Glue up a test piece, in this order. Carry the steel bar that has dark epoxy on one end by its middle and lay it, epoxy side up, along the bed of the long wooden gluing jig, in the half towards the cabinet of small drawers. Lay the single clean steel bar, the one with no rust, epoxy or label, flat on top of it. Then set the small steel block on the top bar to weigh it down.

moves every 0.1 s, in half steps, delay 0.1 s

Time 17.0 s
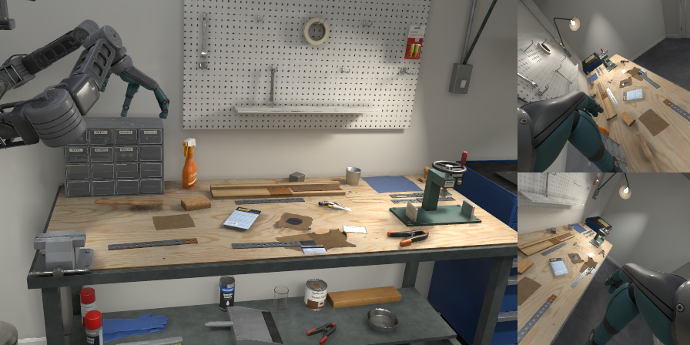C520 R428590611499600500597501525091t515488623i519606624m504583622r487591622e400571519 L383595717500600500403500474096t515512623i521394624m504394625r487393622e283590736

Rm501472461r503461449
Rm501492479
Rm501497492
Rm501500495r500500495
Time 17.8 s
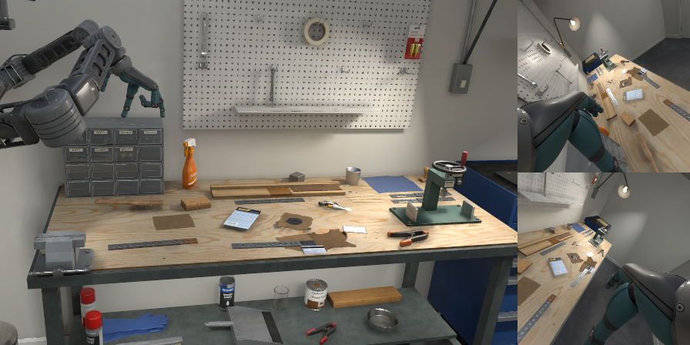C520 R428591610499600500597501522060t515493624i515594625m506544575r490540566e400571519 L383595717500600500403500475096t515512623i521394624m504394625r487393622e283590736

R466554457500540500500t500508500i501487484e494498475 L504500484500506500500
R459566447500548500500i501492489e485472467 L505500479500508500500
R456572443500554500500t500501497i500497492e480456471 L506500475500508500500
R453576438500558500500t500505493i500499497e479454479 L509500467500510500500
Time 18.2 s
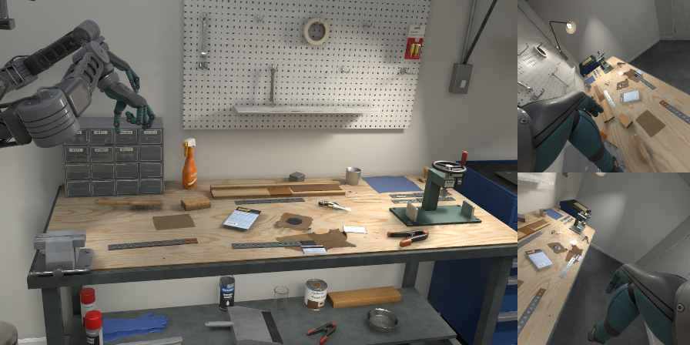C520 R421603601500600500600500493042t515504625i516578610m506544575r490540566e398570514 L384595714501600500402501479096t515512623i521394624m504394625r487393622e285591737

R453576438500558500500t501511485i500499498e480454487 L509500465500512500500
R453576438500558500500t501511486e481452495 L510498461500514500500
R455576439500558502500t500512497i501492498m500500498r500500499e481452503 L510498457500516500500
R454576441500558502500t499497502i500499500m500500499r500500501e484456510 L513500455500516500500
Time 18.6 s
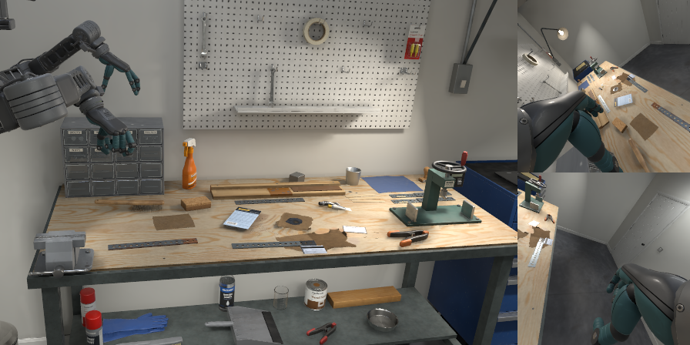C520 R411619589500600500589500454030t516516611i516577607m506544575r490540566e394561510 L386595706501600500401501488096t515512623i521394624m504394625r487393622e291594737

R452576440500556500500t499500498i500499500e483456516 L513500453500516500500
R452576440500556500500t500498493i499504501m500500501r500500501e494476513 L511500453500516500500
R453576438500558500500e507510505 L511500451500516500500
R455576439500558500500e514530498 L513500451500516500500
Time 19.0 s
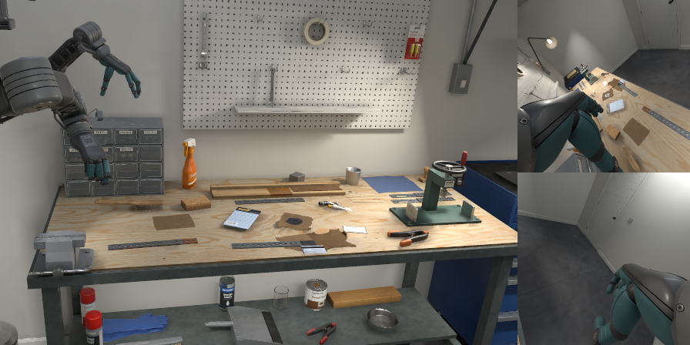C520 R401635576500600500563500423028t516516609i516576607m506544574r490540566e391553512 L389595696500600500400500499096t515512623i521394624m504394625r487393622e299598736

R453578438500558500500t500500499i500501500 L513500451500516500500
R453576438500558502500 L511500453500516500500
R452576440500558502500 L511500455500516500500
R454576441500558500500 L510500459498516500500
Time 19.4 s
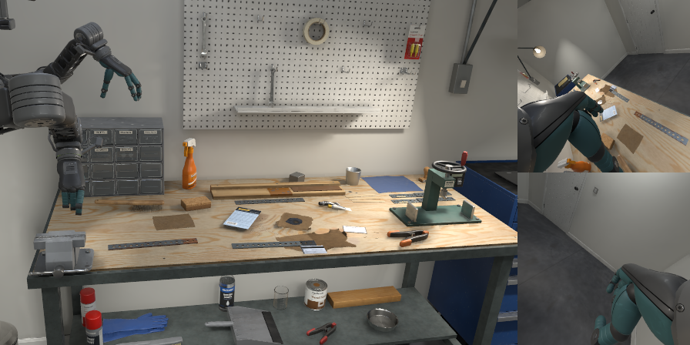C520 R391651563500600500527500404029t516516607i516577608m506544574r490540566e394561511 L391595687500600500401500511096t515512623i521394624m504394625r487393622e308600734

R454578441500556500500e504562458 L510498461498514500500
R453578438500556500500e497562451 L509500465500512500500
R453576438500558500500 L509500467500512500500
R456570443500554500500e483562441 L508500473500510500500
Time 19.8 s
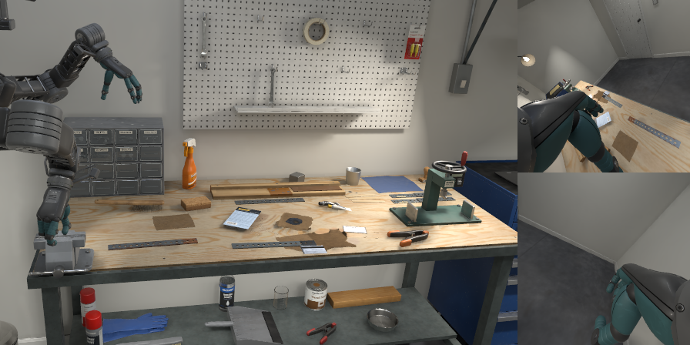C520 R381667551500600500486500401029t516516607i516577608m506544574r490540566e395573503 L393595679501600500402501521096t515512623i521394624m504394625r487393622e315602732

R459566447500550500500e472574429 L506500477500508500500
R468554457500540500500e468568432 L505500482
R476538470500528500500e473550453 L502502488500504500500
R488520484500516500500e483524475
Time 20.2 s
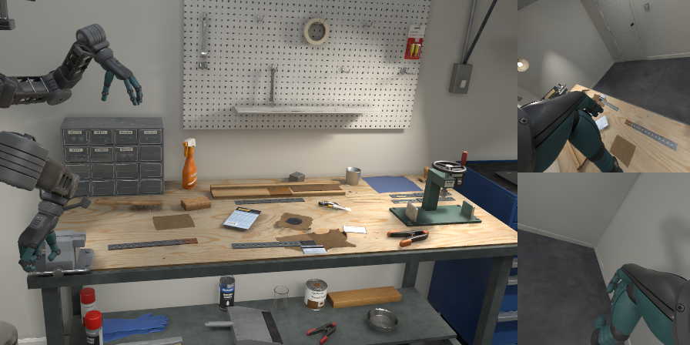C520 R373679541500600500455500411029t516516607i516577608m506544574r490540566e390587490 L395595674500600500403500525096t515512623i521394624m504394625r487393622e319602731

Re494506489 L500500498
hold
hold
hold
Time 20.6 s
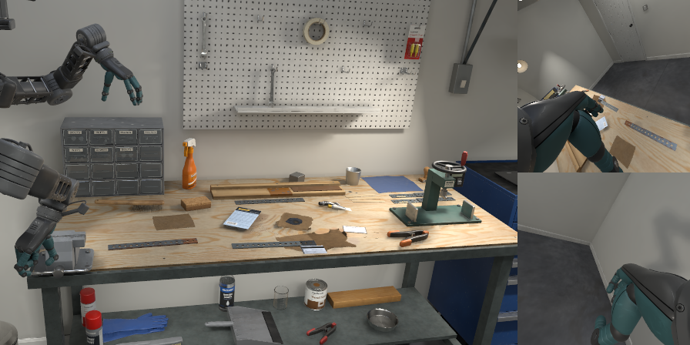C520 R372681539500600500451500413029t516516607i516577608m506544574r490540566e388590487 L395595674501600500404501526096t515512623i521394624m504394625r487393622e320602731

B502500502
B505500507
B511500513
B516499519
B522498526
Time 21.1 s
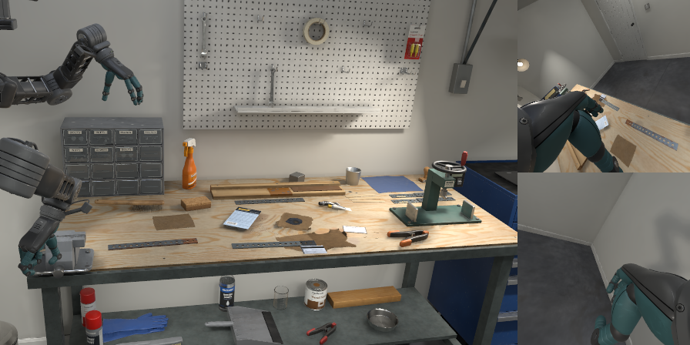C520 R375681541500600500453500412029t516516607i516577608m506544574r490540566e392589489 L395595676501600500403501524096t515512623i521394624m504394625r487393622e319602732

B528498532
B533498538
B538496543
B543494549
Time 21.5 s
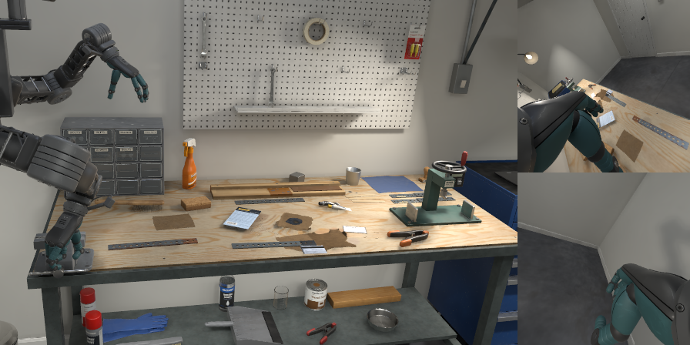C520 R390681550500600500460500408029t516516607i516577608m506544574r490540566e411589500 L398595686501600500401501516096t515512623i521394624m504394625r487393622e317602735

B549492554
B553489558
B557485562
B561482565
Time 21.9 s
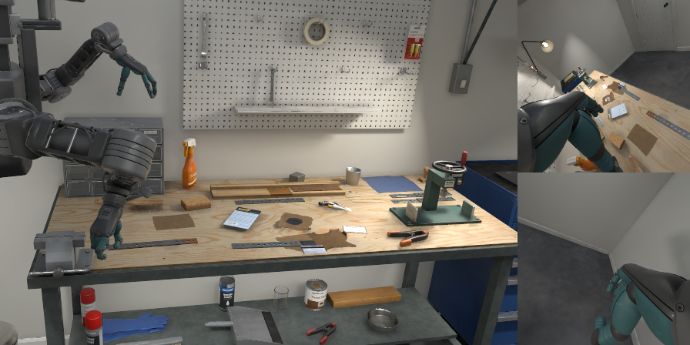C520 R415681567500600500475500403029t516516607i516577608m506544574r490540566e444589521 L403595703501600500400501501096t515512623i521394624m504394625r487393622e315602739

B564478569
B565474571
B566469573
B567465575
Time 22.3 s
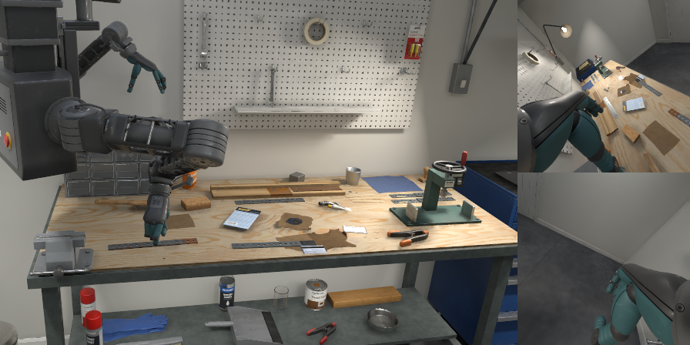C520 R447681591500600500494500400029t516516607i516577608m506544574r490540566e483589551 L408595721501600500402501482096t515512623i521394624m504394625r487393622e315602740

B567461576
B565457577
B561453576
B558451576
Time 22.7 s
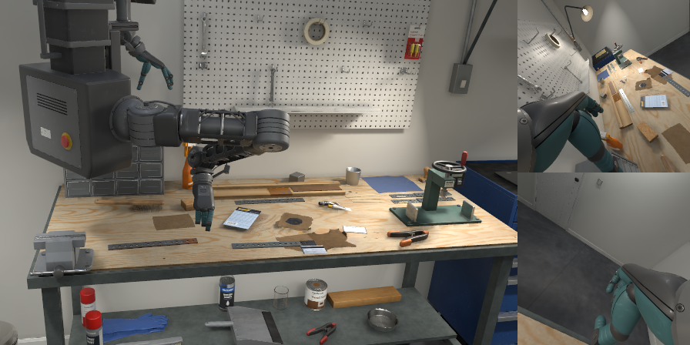C520 R478681618500600500516500401029t516516607i516577608m506544574r490540566e523589587 L413595737501600500408501461096t515512623i521394624m504394625r487393622e318602735

B554449574
B550448573
B545448570
B540448568
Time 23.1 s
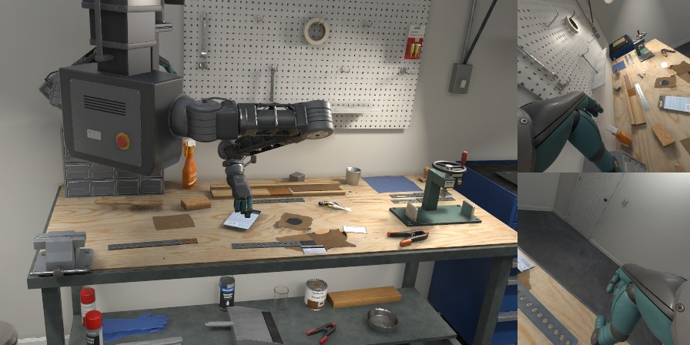C520 R506681644500600500536500407029t516516607i516577608m506544574r490540566e556589623 L416595746501600500419501442096t515512623i521394624m504394625r487393622e324602724

B534450564
B529452561
B525456556
B521459552
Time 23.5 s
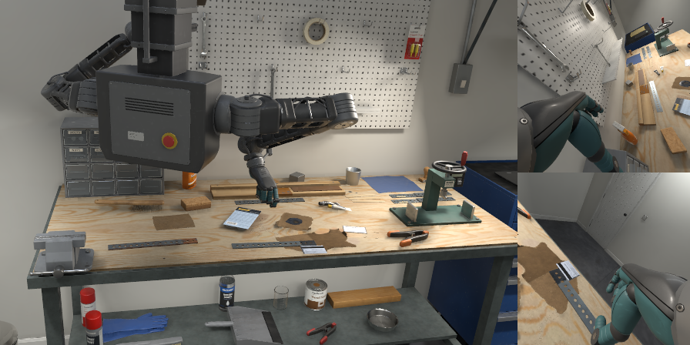C520 R524681666500600500553500415029t516516607i516577608m506544574r490540566e577589655 L417595750501600501431501428096t515512623i521394624m504394625r487393622e331602711

B517463546
B513467541
B511472536
B508477530
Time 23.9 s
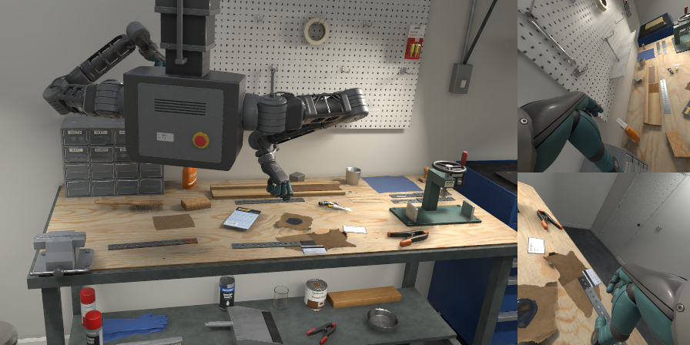C520 R535681681500600500564500423029t516516607i516577608m506544574r490540566e589589677 L417595749501600501441501419096t515512623i521394624m504394625r487393622e337602699

B506481524
B504486517
B502491511
hold
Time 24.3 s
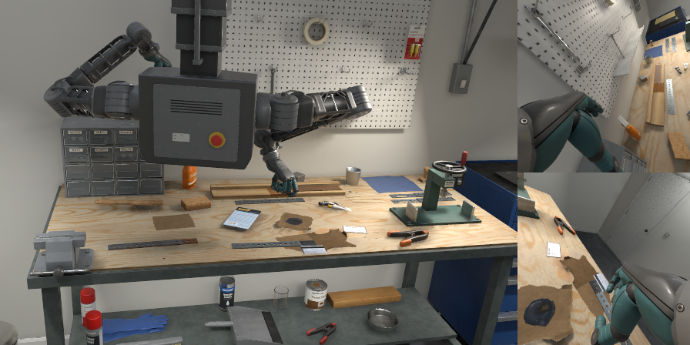C520 R539681688500600500570500428029t516516607i516577608m506544574r490540566e594589688 L417595748500600501447501415096t515512623i521394624m504394625r487393622e341602692

hold
hold
hold
hold
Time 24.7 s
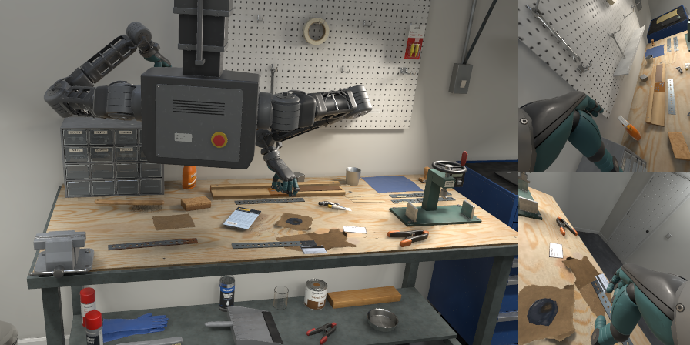C520 R540681689500600500570500429029t516516607i516577608m506544574r490540566e594589689 L417595747500600501448501415096t515512623i521394624m504394625r487393622e341602691

R496510483500508500500e507516491
R493522467500518500500e510532485
R488534446500528500500e513542480
R485540435500536500500e514546474
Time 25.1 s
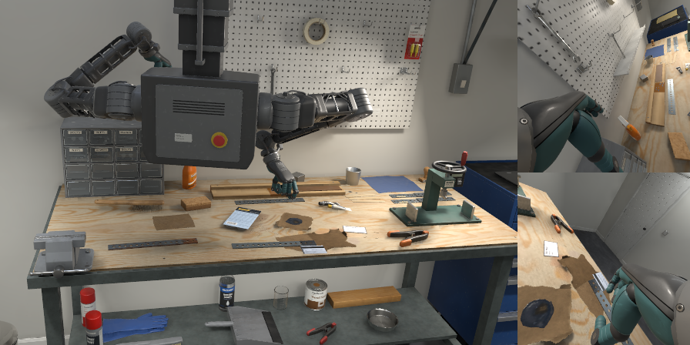C520 R539683685500600500566500425029t516516607i516577608m506544574r490540566e595593688 L417595747500600500448501415096t515512623i521394624m504394625r487393622e341602691

R485546427500540502500e517548464
R485548425500540502500e518544462
R485550427500538500500e516548460
R486554431500538500500e512546461
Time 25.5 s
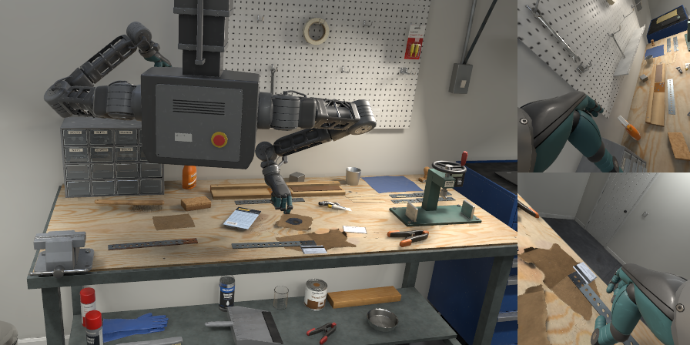C520 R536692671500600500544500410029t516516607i516577608m506544574r490540566e598602682 L417595747500600500448501415096t515512623i521394624m504394625r487393622e341602691

R487562441500534500500
R491566454500528502500
R492560471500516502500
R496546485
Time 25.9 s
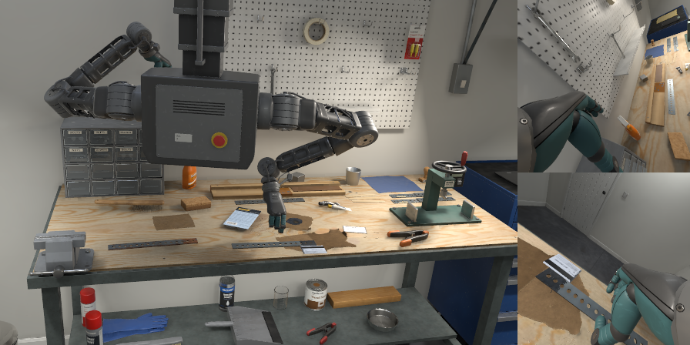C520 R534704659500600500521500402029t516516607i516577608m506544574r490540566e599611676 L417595747500600500448501415096t515512623i521394624m504394625r487393622e341602691

R499526496
hold
hold
hold
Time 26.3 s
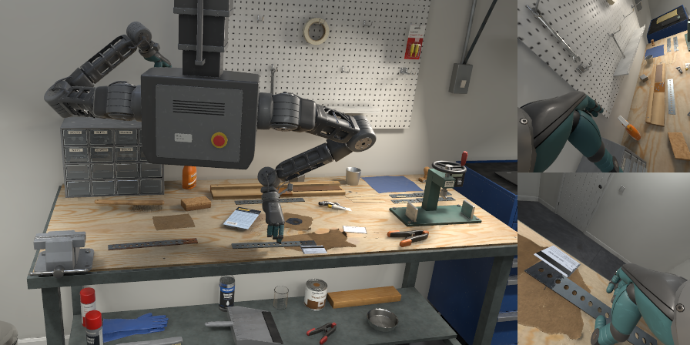C520 R533711657500600500519500402029t516516607i516577608m506544574r490540566e598614677 L417595747500600500448501415096t515512623i521394624m504394625r487393622e341602691

hold
R500502502
R500506502502502500500
R500510502
R502510500
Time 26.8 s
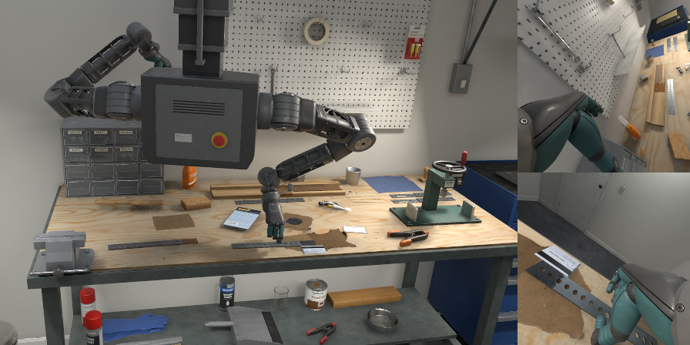C520 R533711657500600500518500402029t516516607i516577608m506544574r490540566e598614677 L417595747500600501448501415096t515512623i521394624m504394625r487393622e341602691

R500512500
R500512500
R500512500
R500512500
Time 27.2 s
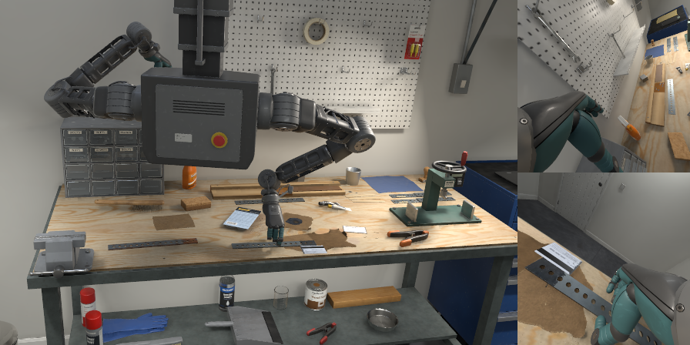C520 R533713657500600501518501402029t516516607i516577608m506544574r490540566e598615677 L417595747500600500448501415096t515512623i521394624m504394625r487393622e341602691

R500512500
R500512500
R500512500
R500512500
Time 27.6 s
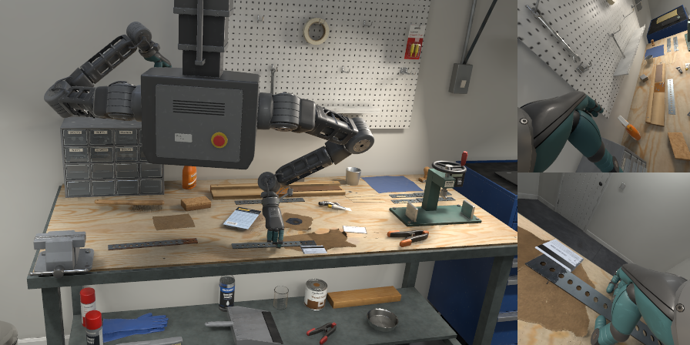C520 R533716657500600501518501402029t516516607i516577608m506544574r490540566e597616678 L417595747500600500448501415096t515512623i521394624m504394625r487393622e341602691

R500512500
R500500500
hold
Ri500500501
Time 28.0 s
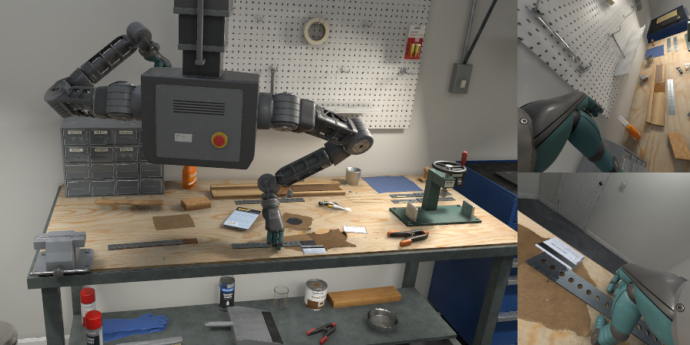C520 R533717657500600501518501402029t516517607i516577607m506544574r490540566e596617678 L417595747500600501448501415096t515512623i521394624m504394625r487393622e341602691

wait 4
Rt501505499i501495500
R500500500t501505500
hold
Rt500503500i500495500
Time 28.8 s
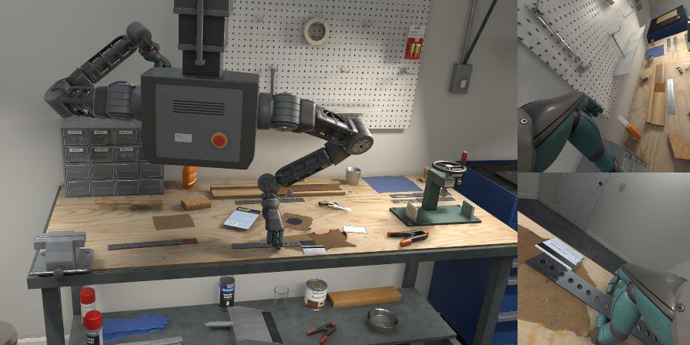C520 R533717657500600501518501402024t517520606i517574608m506544574r490540566e596617678 L417595747500600500448501415096t515512623i521394624m504394625r487393622e341602691

Ri500495500
Ri500495500
Rt500501500i500501500
R500500502t501503500i500501500
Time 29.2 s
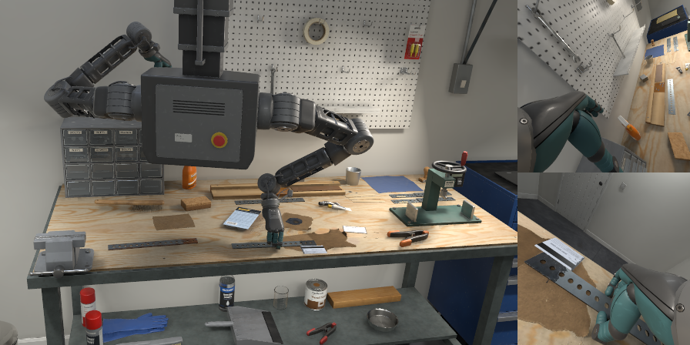C520 R533717657500600501518501402018t517523606i517569608m506544574r490540566e596617678 L417595747500600500448501415096t515512623i521394624m504394625r487393622e341602691

Rt501504500
Rt501504500
Rt500501499i500497499r500500499
Rt500505498i501493498m500500497r500500497
Rt501509497i502489496
Rt501511496i502489496m500500497r500500497
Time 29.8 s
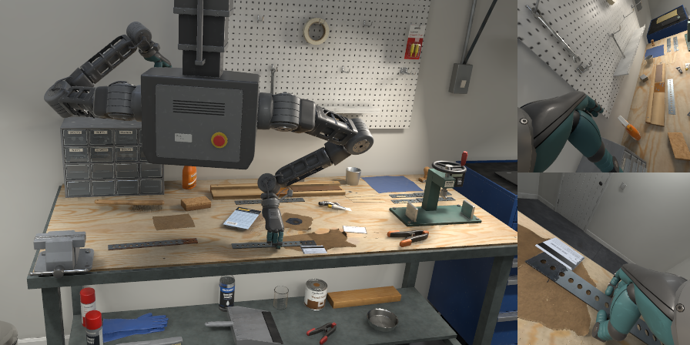C520 R533717657500600501518501402017t517524607i517570608m506544574r490540565e596617678 L417595747500600500448501415096t515512623i521394624m504394625r487393622e341602691

Rt501512496m500500497r500500497
Rm500500497r500500497
Rm500500497r500500497
Rm500500497r500500497
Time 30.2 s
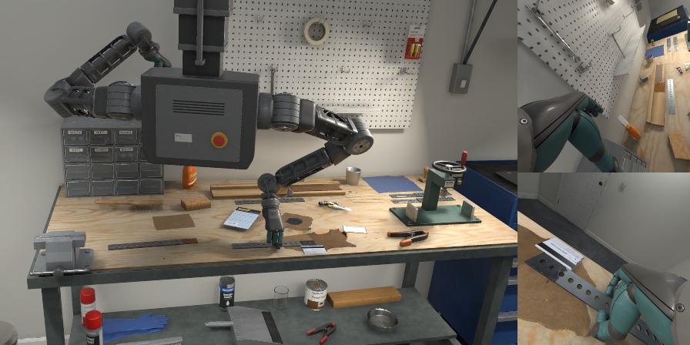C520 R533717657500600501518501402017t517524607i517570608m506544569r490541561e596617678 L417595747500600500448501415096t515512623i521394624m504394625r487393622e341602691

hold
R500500500m500500497r500501497
R500492500
R500484500m500500497
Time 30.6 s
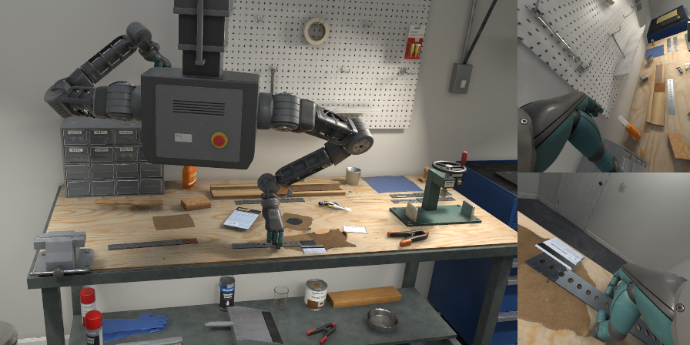C520 R533717657500600501518501402017t517524607i517570608m506544566r490541558e596617678 L417595747500600500448501415096t515512623i521394624m504394625r487393622e341602691

R500474500m500501498r500501499
R500466500
R500458500
R500460500
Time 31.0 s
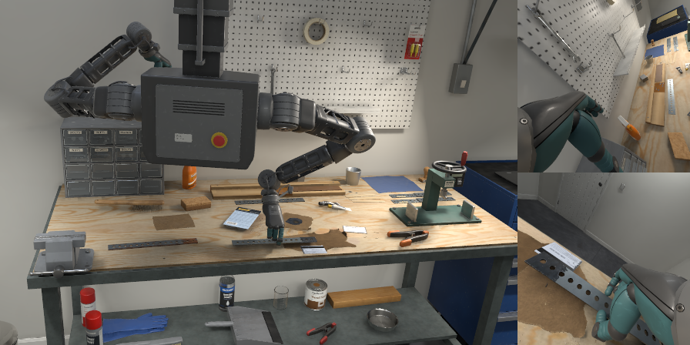C520 R533712657500600501518501402017t517525607i517570608m506545563r490542556e598615676 L417595747500600500448501415096t515512623i521394624m504394625r487393622e341602691

R500474500
R500490500
hold
hold
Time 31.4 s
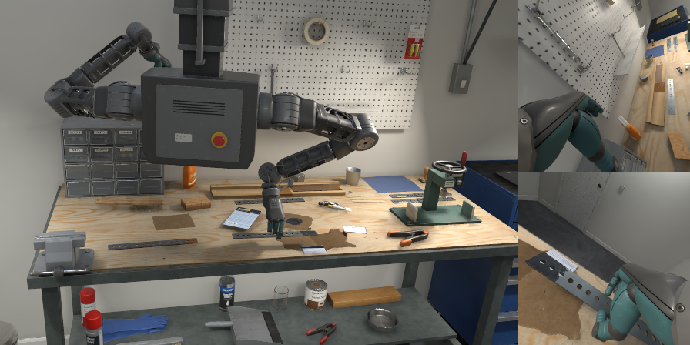C520 R533707657500600501518501402017t517525607i517570608m506545563r490542556e600612675 L417595747500600500448501415096t515512623i521394624m504394625r487393622e341602691

R498492514
R496482530
R490478553
R486480569502500500500
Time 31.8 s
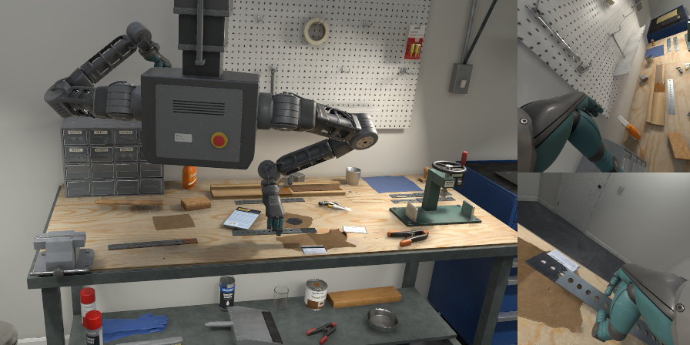C520 R532705661500600501518501402017t517525607i517570608m506545563r490542556e600612676 L417595747500600501448501415096t515512623i521394624m504394625r487393622e341602691

R483486588506500501500e480488539
R481494600506498501500
R480498608506498501500
R478500608506498501500
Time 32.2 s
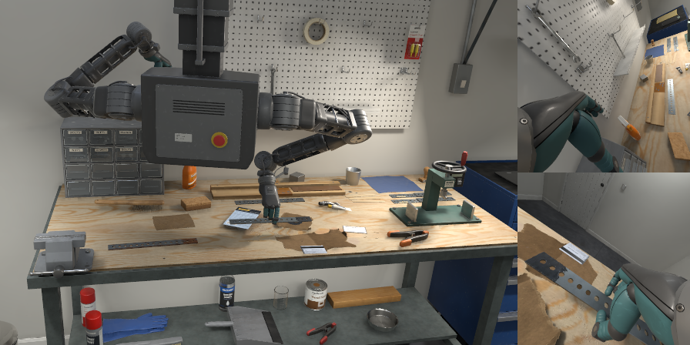C520 R529703680499600504519504402017t517525607i517570608m506545563r490542556e596610683 L417595747500600501448501415096t515512623i521394624m504394625r487393622e341602691

R480498608508498501500
R480498608508498501500
R480498608508498501500
R478498608506498501500e457496546
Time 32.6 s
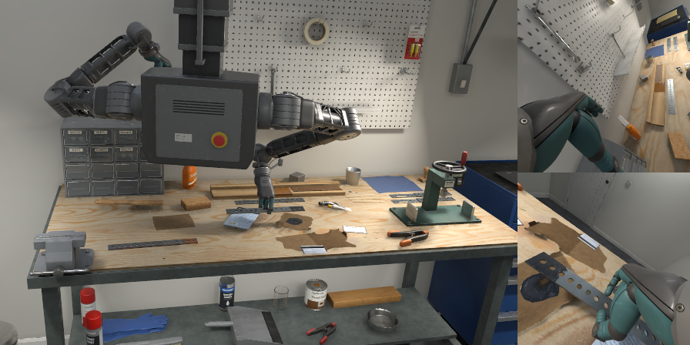C520 R524703702499600508520508402017t517525607i517570608m506545563r490542556e589610692 L417595747500600501448501415096t515512623i521394624m504394625r487393622e341602691

R478498608506498501500
R480498608508498501500
R480500606508498501500
R480498608508498501500
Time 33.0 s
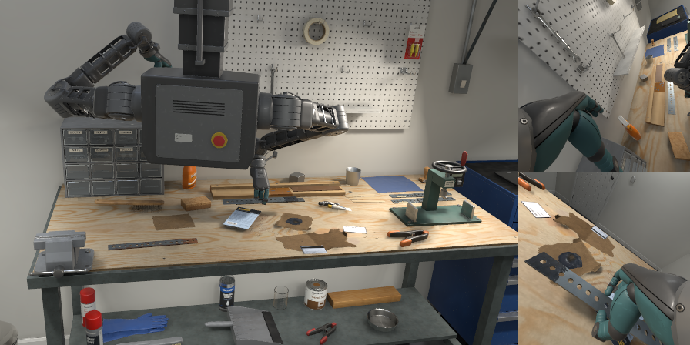C520 R520703725498599512521513403017t517525607i517570608m506545563r490542556e579610701 L417595747500600500448501415096t515512623i521394624m504394625r487393622e341602691

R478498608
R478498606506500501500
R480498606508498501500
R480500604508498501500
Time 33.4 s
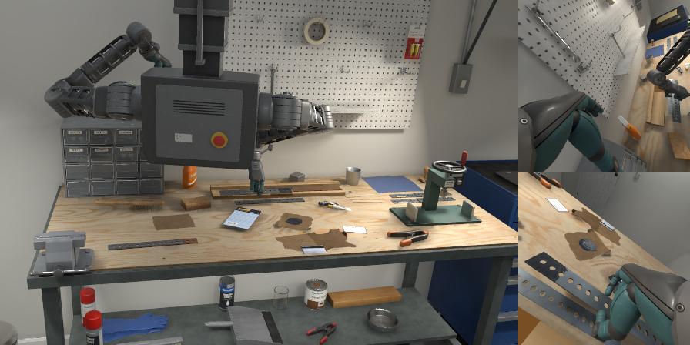C520 R516703747497599516521516404017t517525607i517570608m506545563r490542556e567612709 L417595747500600501448501415096t515512623i521394624m504394625r487393622e341602691

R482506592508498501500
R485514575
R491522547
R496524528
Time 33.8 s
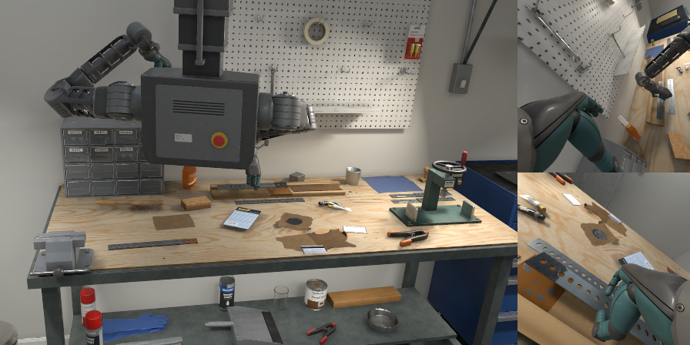C520 R512705765496598519523520405015t517526607i517568607m506545563r490542556e552614714 L417595747500600500448501415096t515512623i521394624m504394625r487393622e341602691

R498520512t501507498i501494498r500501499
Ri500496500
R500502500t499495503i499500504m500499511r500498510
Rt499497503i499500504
